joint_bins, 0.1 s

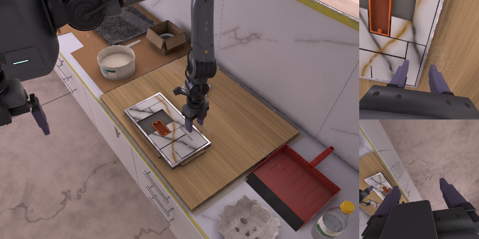R joints 153 3 -117 118 -38 45 -148, 319 34 485, 0 0 -100, 0 -100 0, 94. L joints 3 101 -74 113 -19 -10 113, 136 542 73, 0 0 -100, -28 96 0, 47. Torso joints 599. Base. Camera 804 187 975, -60 26 -76, 40 92 0

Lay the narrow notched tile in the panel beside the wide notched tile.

128 128 128 128 128 128 128 255 123 132 115 125 145 133 132 147 128 128 128 128
